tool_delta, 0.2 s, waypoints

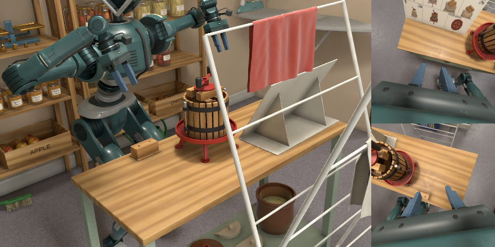R -206 446 1278, 38 91 -14, -34 0 -94, 60. L 143 484 1818, 28 91 -31, -74 0 -67, 36. Base. Camera 768, -2 42 91, 100 5 0

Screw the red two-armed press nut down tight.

done
